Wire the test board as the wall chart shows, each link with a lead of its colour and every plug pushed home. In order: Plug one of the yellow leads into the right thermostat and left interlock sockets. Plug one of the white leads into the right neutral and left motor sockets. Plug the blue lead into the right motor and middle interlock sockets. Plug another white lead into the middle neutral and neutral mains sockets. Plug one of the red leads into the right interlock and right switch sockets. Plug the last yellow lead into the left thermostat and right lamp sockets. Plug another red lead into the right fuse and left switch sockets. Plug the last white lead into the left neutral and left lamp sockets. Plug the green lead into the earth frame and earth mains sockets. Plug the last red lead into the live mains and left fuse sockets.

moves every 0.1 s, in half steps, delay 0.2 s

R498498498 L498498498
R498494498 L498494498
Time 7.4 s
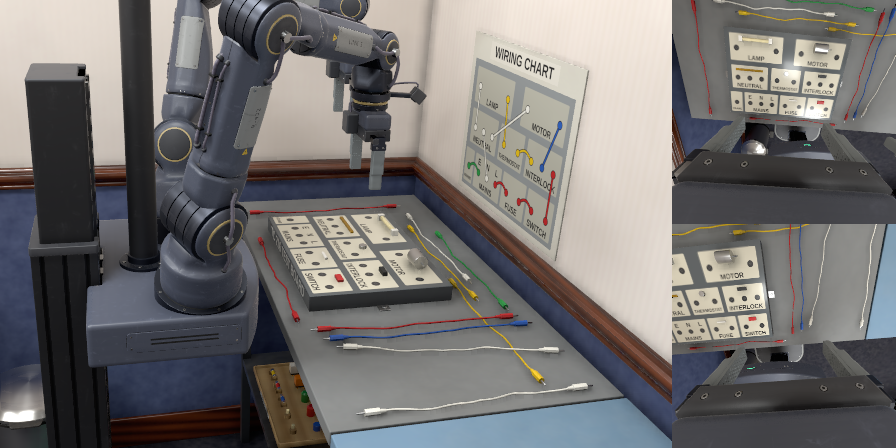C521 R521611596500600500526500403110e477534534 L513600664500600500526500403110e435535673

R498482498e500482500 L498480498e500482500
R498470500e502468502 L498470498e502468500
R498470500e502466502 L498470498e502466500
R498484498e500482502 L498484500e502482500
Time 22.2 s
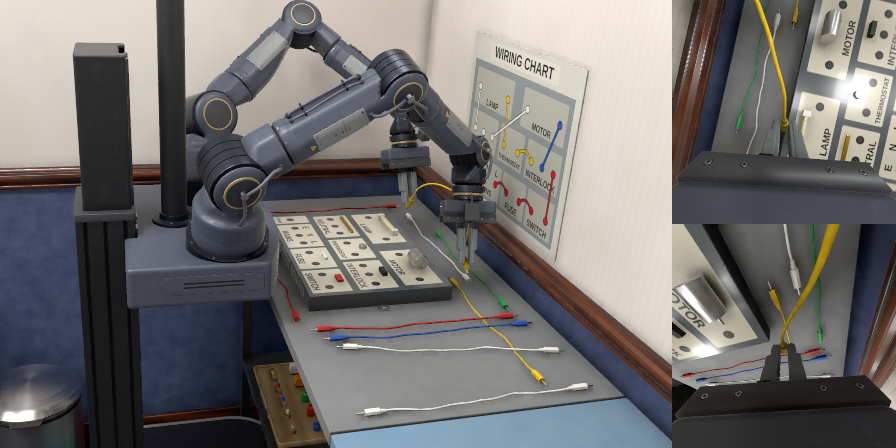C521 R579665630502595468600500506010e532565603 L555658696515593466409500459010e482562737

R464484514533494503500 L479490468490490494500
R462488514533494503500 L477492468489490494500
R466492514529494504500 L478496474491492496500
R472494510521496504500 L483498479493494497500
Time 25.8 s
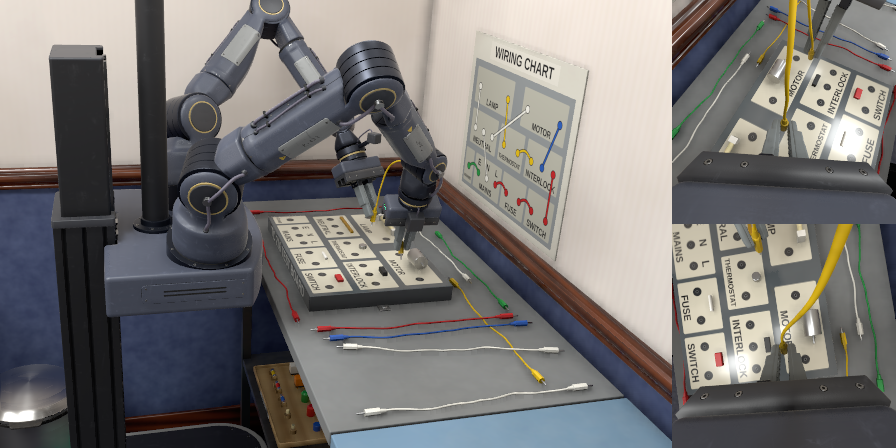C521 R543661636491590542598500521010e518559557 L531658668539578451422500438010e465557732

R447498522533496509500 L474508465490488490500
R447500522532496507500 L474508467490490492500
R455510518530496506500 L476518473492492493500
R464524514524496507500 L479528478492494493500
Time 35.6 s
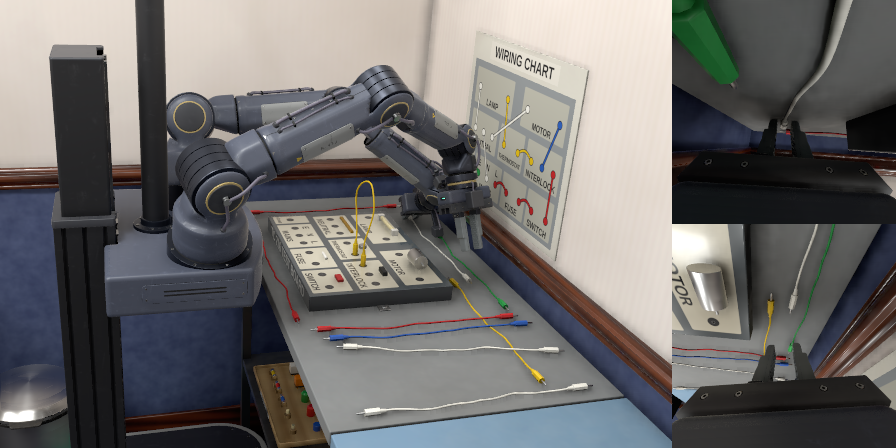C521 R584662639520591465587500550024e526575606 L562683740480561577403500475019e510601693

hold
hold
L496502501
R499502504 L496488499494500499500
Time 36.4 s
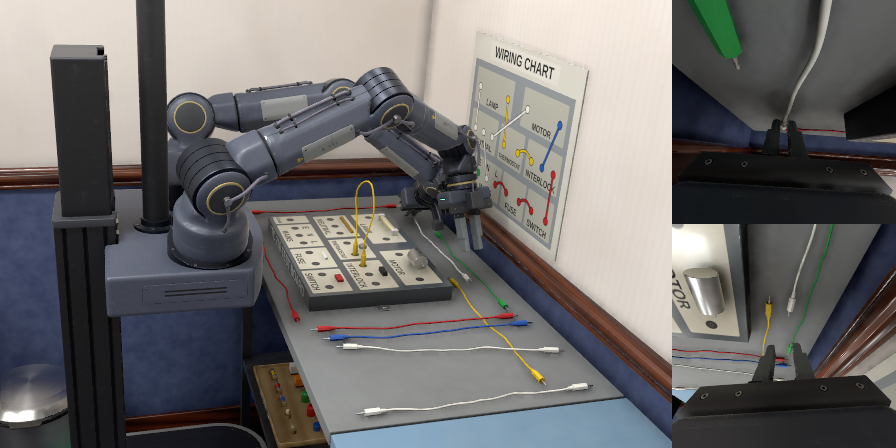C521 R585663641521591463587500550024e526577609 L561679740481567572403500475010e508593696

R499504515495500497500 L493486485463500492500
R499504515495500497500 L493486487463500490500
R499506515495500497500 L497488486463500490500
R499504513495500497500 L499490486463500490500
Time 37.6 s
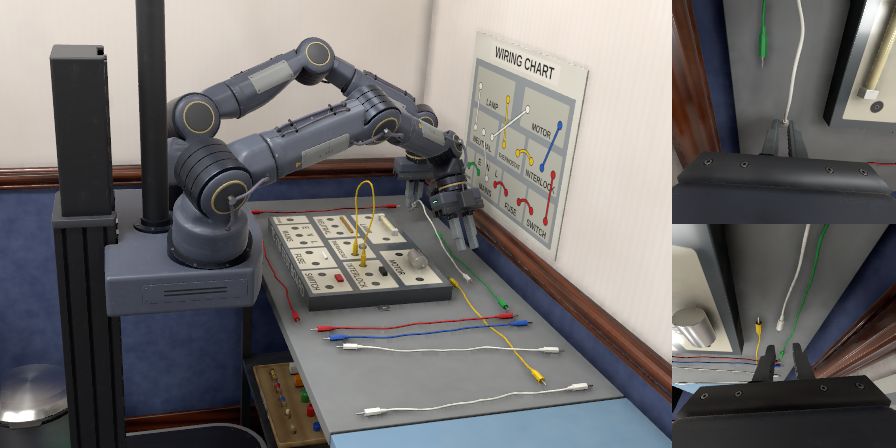C521 R585668653528583452587500550024e522590625 L563674732501600499403500474010e490583727

R471520525488498492500 L502494491476500493500
R475526516490498494500 L500496492485500495500
R486530503
R493520497
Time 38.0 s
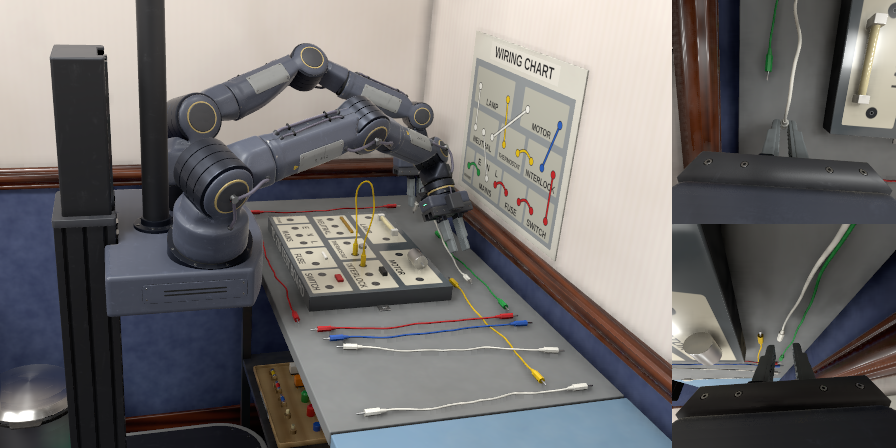C521 R581673659532577445586500551024e518597633 L564673731506598480403500474010e488587732

R497506497
hold
hold
hold
hold
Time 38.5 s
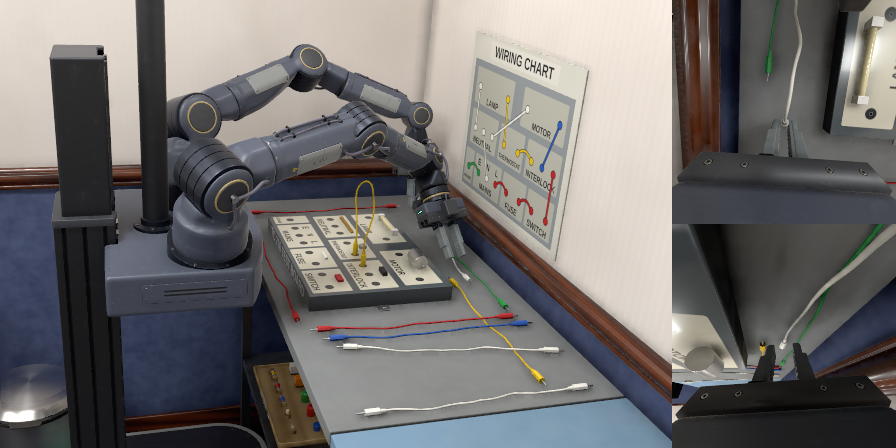C521 R580676659533577445586500551024e518598633 L564673731506598480403500474010e488587732

R499498494
hold
hold
hold
R508504480
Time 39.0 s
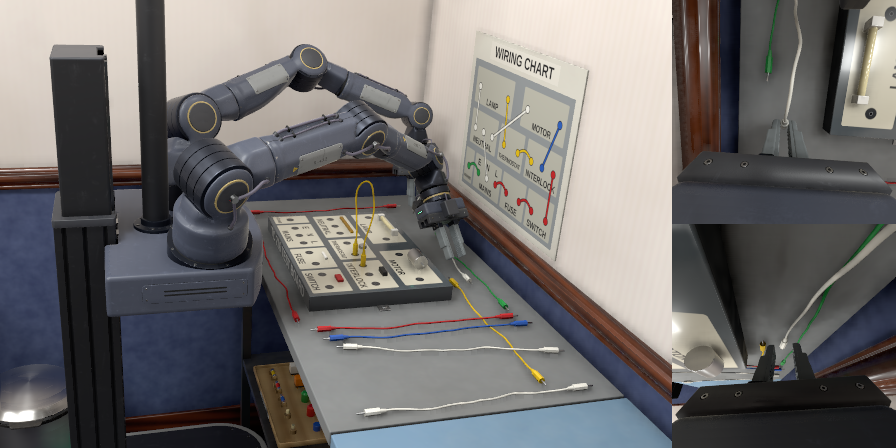C521 R580676658533577445586500551024e518598633 L564673731506598480403500474010e488587732

R519510463500502498500
R523512454
R522514458
R516518470500500500500
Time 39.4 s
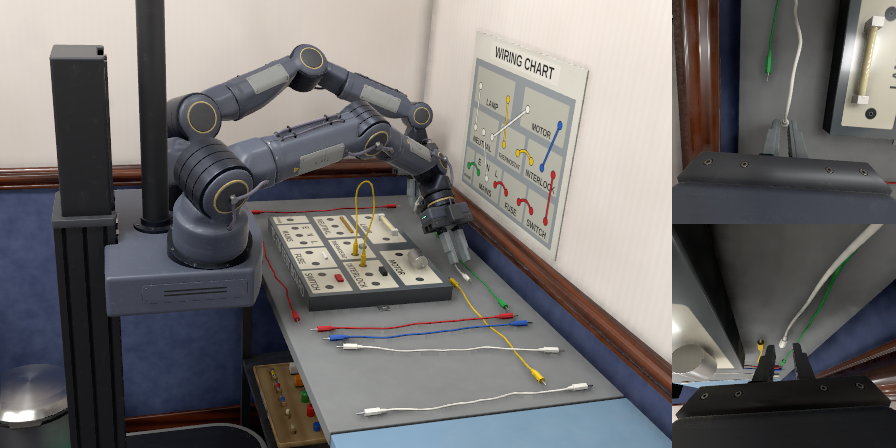C521 R584678652532576444587500550024e521597630 L564673731506598480403500474010e488587732

R505522485
R501520494
R499514496
R499510496
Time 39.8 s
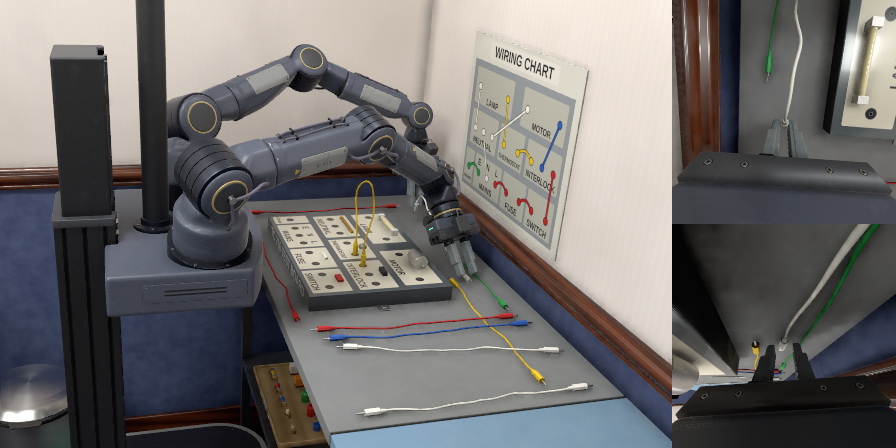C521 R586682648532576444587500550024e522600628 L564673731506598480403500474010e488587732

R498506498
R498504498500500500476
L500498498
hold
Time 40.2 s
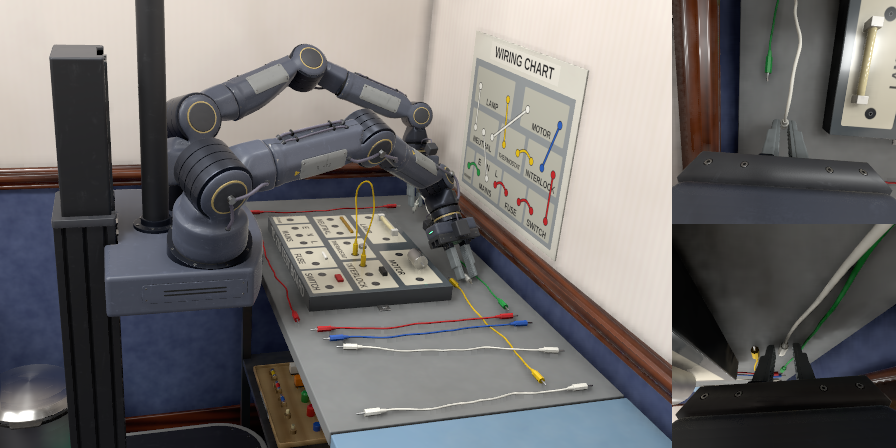C521 R586684648532576444587500550024e522601629 L564673731506598480403500474010e488587732

hold
hold
hold
R500502498 L497496497
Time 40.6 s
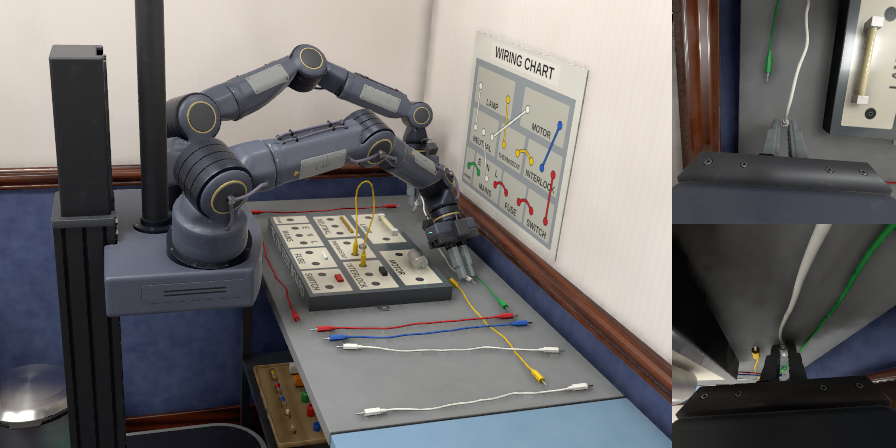C521 R586684648532576444587500550011e522601629 L564673731506598480403500474010e488587732

R500490498e506498490 L492490493
R500476498504500501500 L483482487502500502500
R496460499507500503500 L464464475507498503500
R490454500509502504500 L445448463509496502500
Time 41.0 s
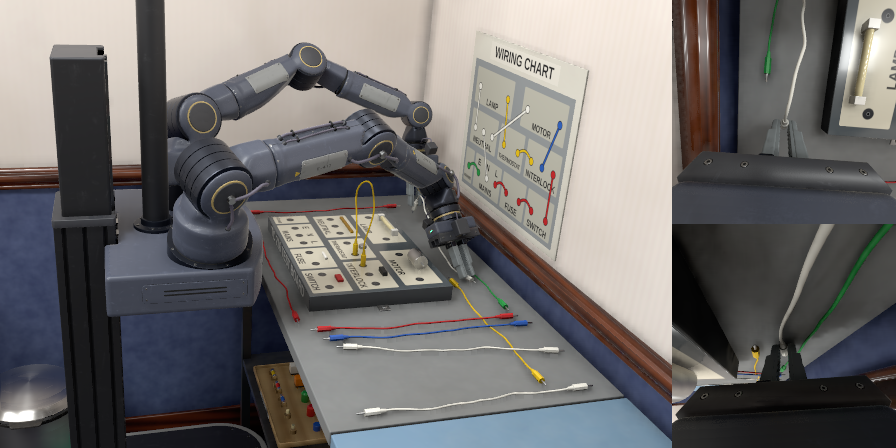C521 R586682648532577445587500550010e523599627 L562671730505598480403500474010e486585732

R484450503514504507500 L433438457509496502500
R480448504519504512500 L428434454507496503500
R477448505523504513500 L428434454507494503500
R473448508528504514500 L427434455505494503500
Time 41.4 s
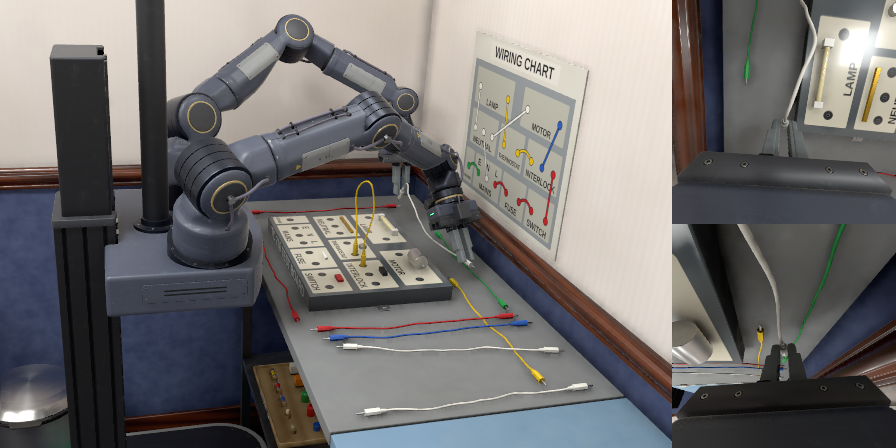C521 R583671649527584452588500548010e524588622 L549659722505599487404501471010e476565731

R472448510530506516500 L425434457503496503500
R470448511531506518500 L423432458500496502500
R467448509533506517500 L423434460498496500500
R465448510532506515500 L424438461496496501500
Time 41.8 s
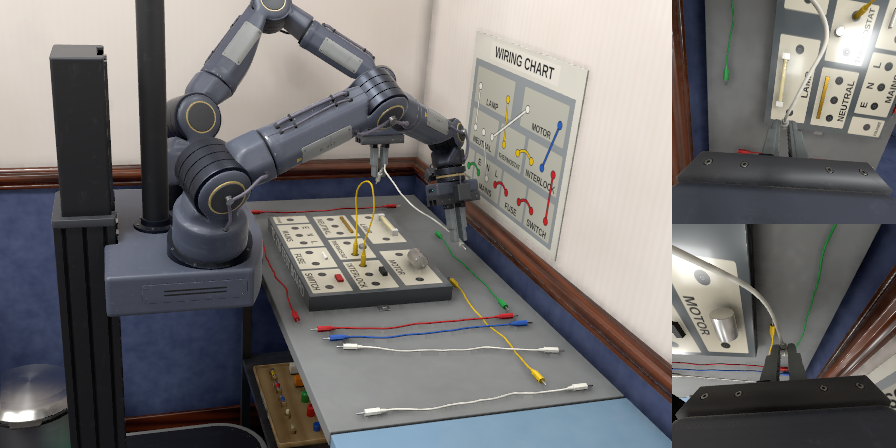C521 R578660652515595471589500545010e525575610 L533645713504599490405501467010e462549726

R463446510532506515500 L424440463492496500500
R463446510532504515500 L425446467489498496500
R465446510532506515500 L428454469485498495500
R467448509532506514500 L436466471482498494500
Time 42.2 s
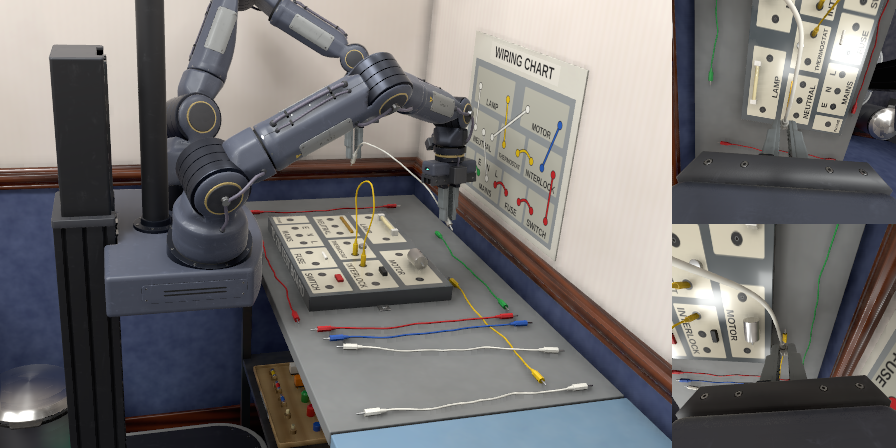C521 R570648655503600495591500541010e525566596 L516632705506599485406500465010e443538720

R469448507534506513500 L447478475478500493500
R469448507534506515500 L454490479476502493500
R470452505534504515500 L465504481474504491500
R472454504534506513500 L476516483473504490500
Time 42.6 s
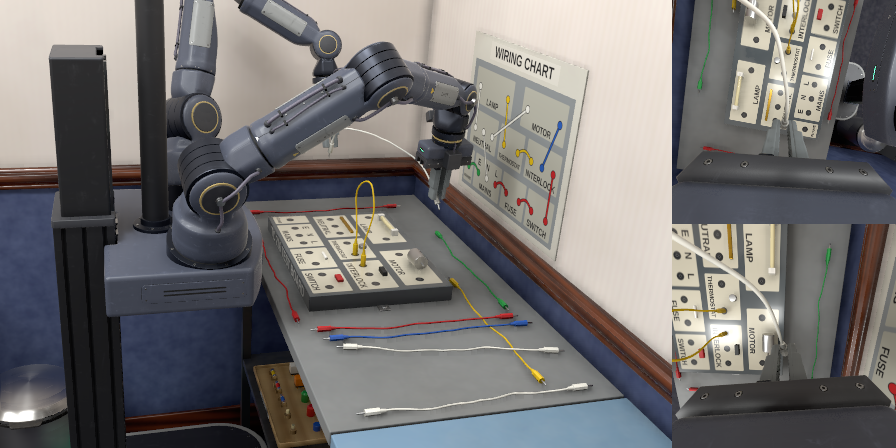C521 R563637656493598519593500537010e523561583 L504627700511595471407500464010e429533714

R472462504533506511500 L488526482476502491500
R472470504534506513500 L500538482477504491500
R470478505536506513500e500514436 L514550481480506492500
R471490506535506511500 L524558478482506494500
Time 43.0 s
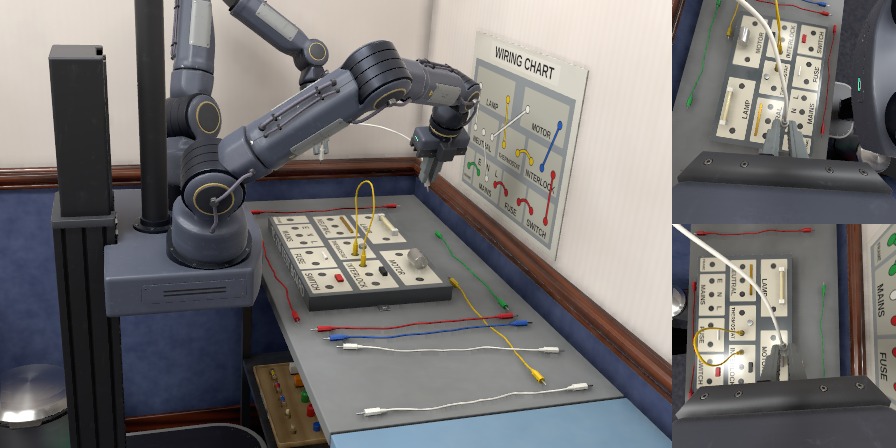C521 R557629658485589544595500532010e521559570 L501633696517587453406500467010e430535717

R471514506533506511500 L534566476487506497500e561558573
R469540507533504511500 L541574474491506496500e570568568
R475568506528504508500 L540574477493504497500
R480588502520504506500 L529564483496504499500
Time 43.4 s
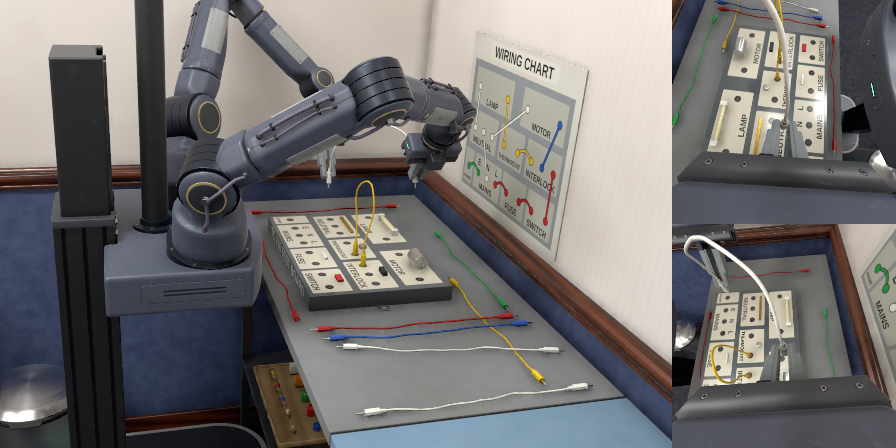C521 R551632660481573566596500528010e523566557 L509648691517580442404500472010e443547732

R484602501513502503500 L520554489
R492600500506502501500 L511542494
R496594499 L505532495
R496578499500500500500 L502524498
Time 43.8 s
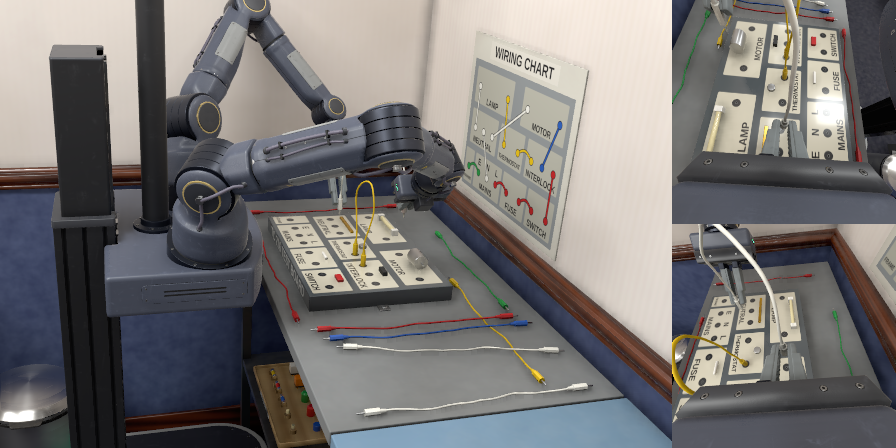C521 R548653660480565574597500526010e529582553 L514661688516579440404499474010e453557739

R498560498500500500500 L500526500
R500540498 L498528500
R498522498 L498518500
hold
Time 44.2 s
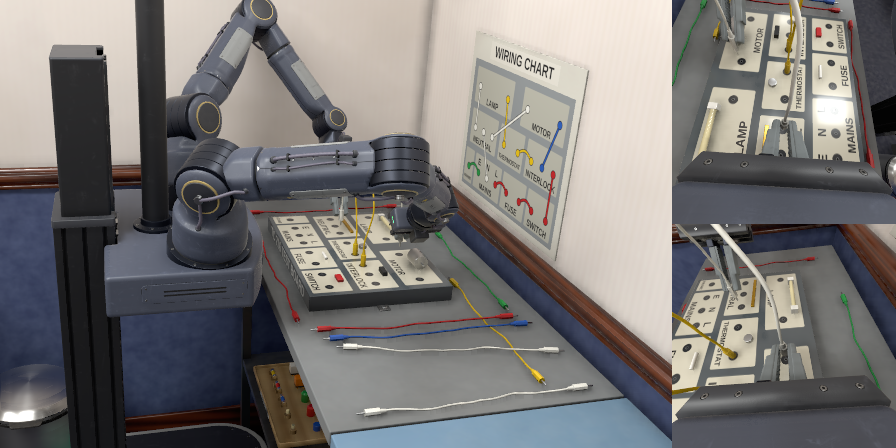C521 R548667660480564574597500526010e532592553 L515667688516579440404499474010e456562741

L498498498
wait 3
R500498500
hold
hold
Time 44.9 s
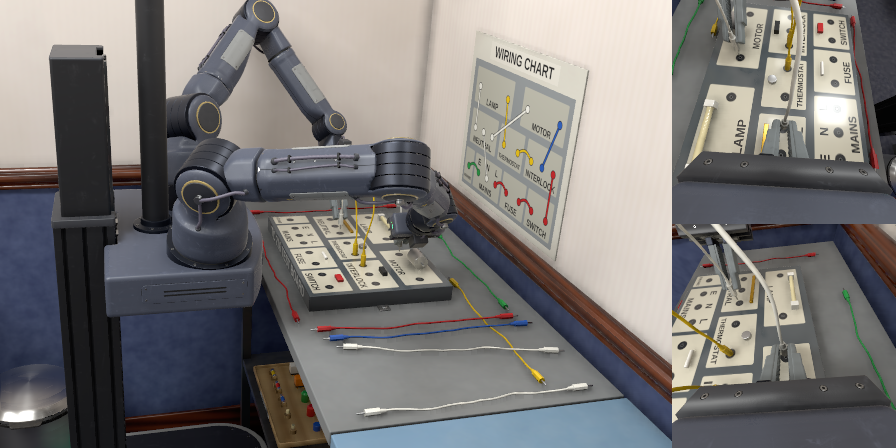C521 R548668660480565574597500526010e532592554 L514668688516579441404499474010e457562741

hold
R498502498 L498506498
R498508498 L498514498500500498500
R500510498 L498514500
R500508500 L498510500
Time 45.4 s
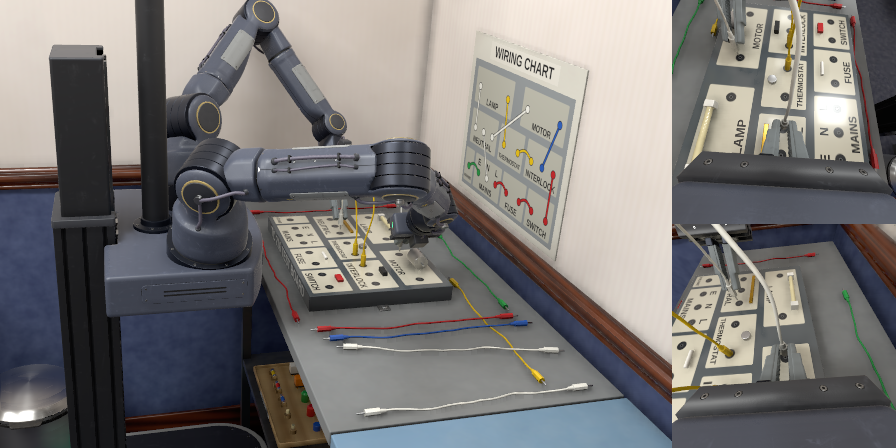C521 R548668660480564574597500526010e532593554 L514669688516579440404500474010e457564742

R498508498 L500508498
R498508498 L500508498
R498508500
R500504500500500500500
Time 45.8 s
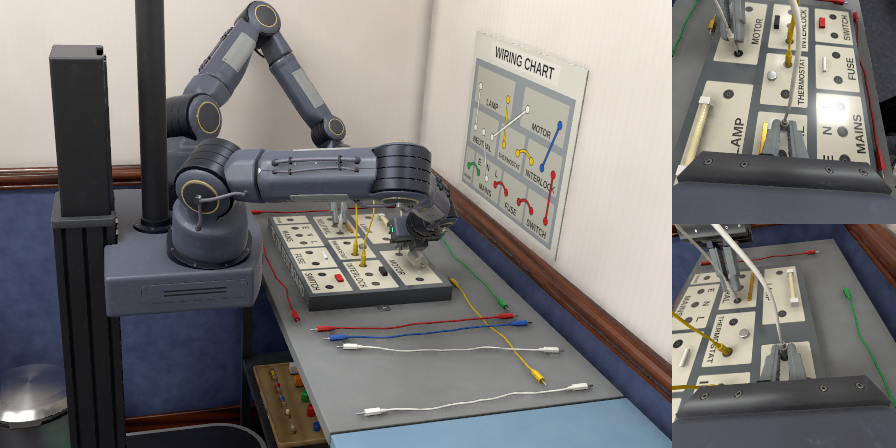C521 R548670660480564574597500526010e533595554 L514671688516579440404500474010e458565742

hold
hold
R498510500 L498510498
R498518500 L498518498
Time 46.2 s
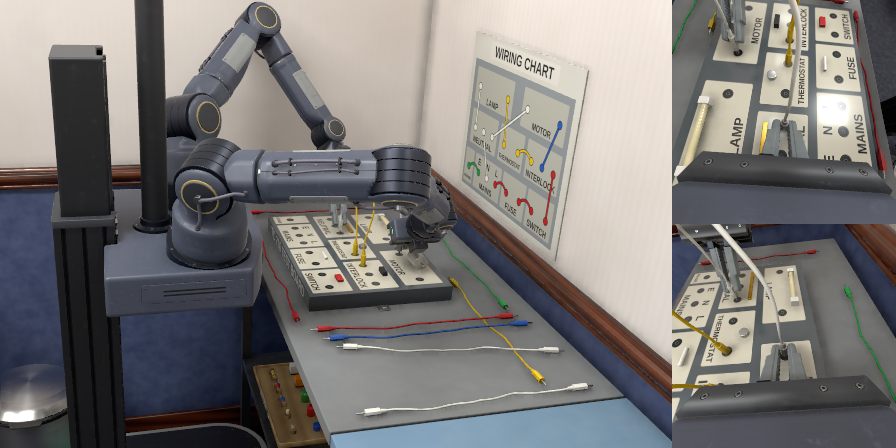C521 R548671660480564574597500526010e533595554 L514671688516578440404500474010e458565743

R498522500 L498522498
R498526500 L498526498
R498528500 L500526498502500502500
R498526498 L498526500
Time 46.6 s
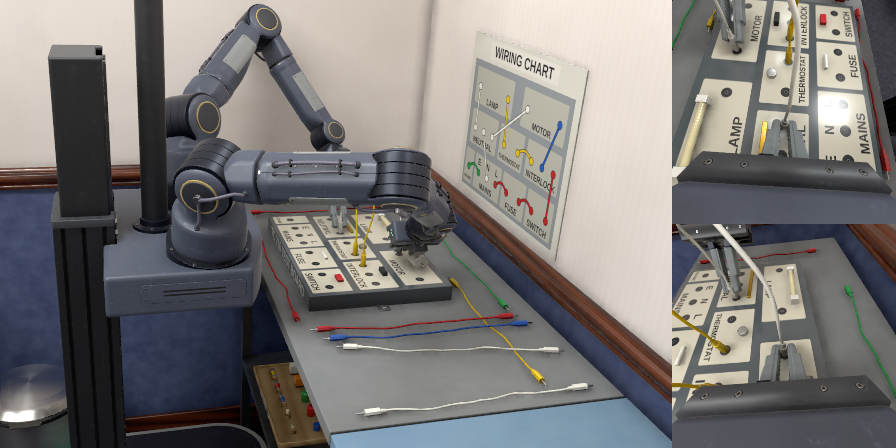C521 R548673660480564575597500526011e533598554 L514674688517578440404501474011e459568744

hold
L498526500
hold
hold
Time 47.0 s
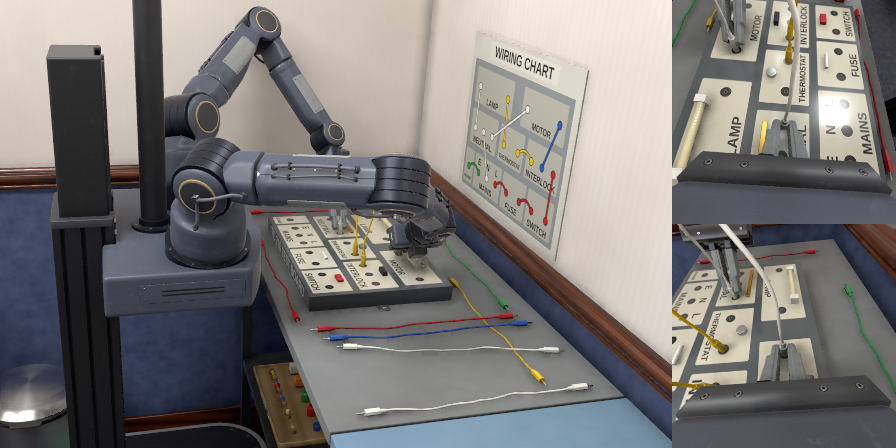C521 R548673660480562576597499526010e533599553 L514674688517577439403501474011e459569745

R498512500498500500500 L498512500502500502500
R498502500500500500510 L498502498500500500510
R498498500500500500508 L498500498502502500508
L498498498502502500500
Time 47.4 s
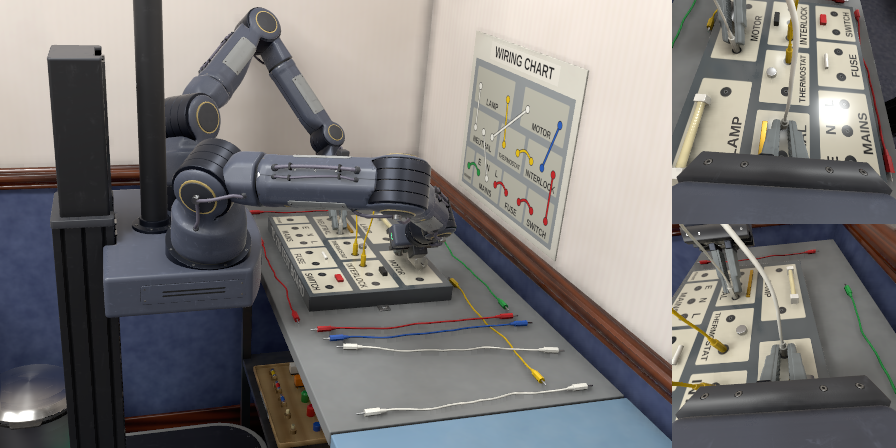C521 R548673660480562576597499526010e533599553 L514674688517577438404501474011e458569745

hold
R497496497 L498496500500500500503
R502484481 L498492500
R507472466 L498484500
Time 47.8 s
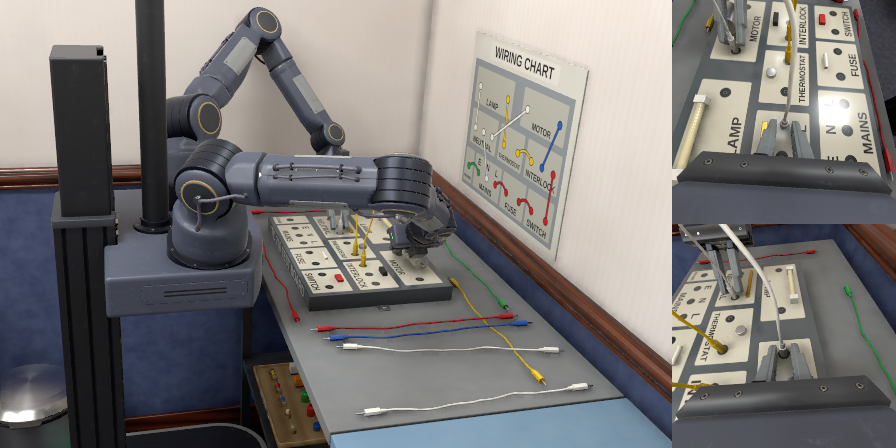C521 R548673660480562576597499526018e533598553 L514674688517577438403501475019e458569745

R513456448 L498476498
R516448435 L498466498
R512454442 L498438500502500500500
R508466453498502500500 L498412502
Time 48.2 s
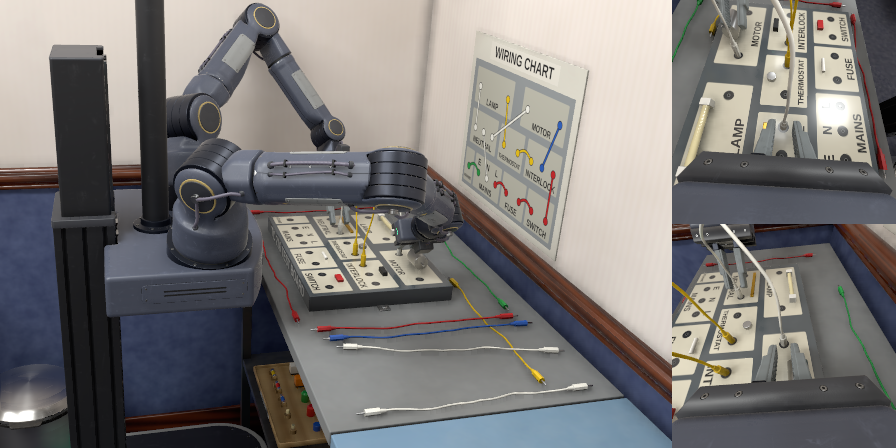C521 R551664650481562576597499526018e528592544 L514669688517577439403501475024e456565743

R507472459494504499500 L497400507504504501500
R507476457489508496500 L499394513506510501500
R503482450483514496500 L502398518511514502500
R500486445476518495500 L505412521513518503500
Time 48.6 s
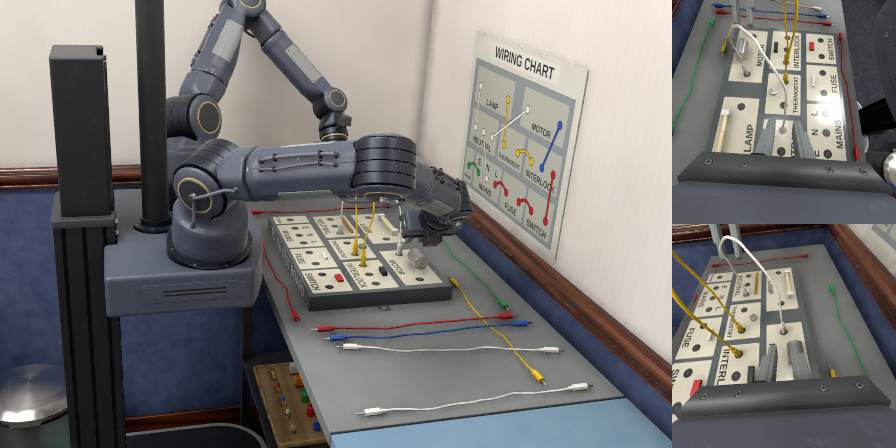C521 R553658640484566573597499522018e523584539 L514647690515579441402502478024e447550734

R499488447472522496500 L511430520517520504500
R497492451471524498500 L514452515519522502500
R496496454471524498500 L518468508519524502500
R493498459471522500500 L523480501516522500500
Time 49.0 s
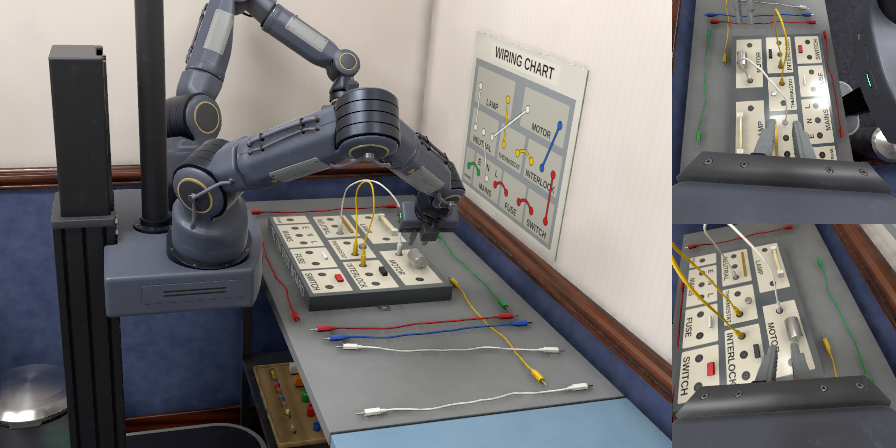C521 R553655628497580560600499506018e515566541 L517631694505587450400501493024e445543727

R491500459469524501500 L531484493518522500500
R491502459470524503500 L535488484520522498500
R487502460472524504500 L541492473518522498500
R485502460472524504500 L546496465518522498500
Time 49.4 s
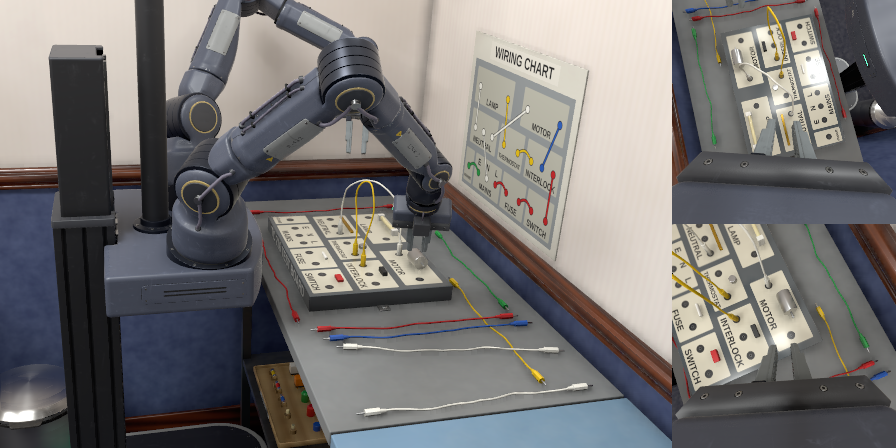C521 R552655619505591541599499488018e508552550 L523628693497593463401501510024e453544725

R484504463473526506500 L551500460520522496500
R484504465473526508500 L554502455519524494500
R482504465474526510500 L555504451517524494500
R482506465474526510500 L556506449517522494500
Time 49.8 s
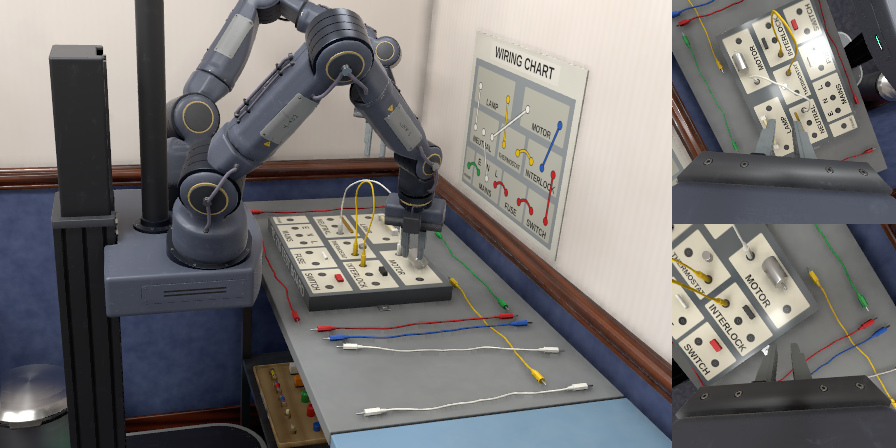C521 R549656611507598521595500470018e504545559 L535628685494597477404501527024e466547720

R481508467474524512500 L554510449519522492500
R479510468474526512500 L556512447518522490500
R479510468476526513500 L552512450516522490500
R477510470477526515500 L551512452516522490500
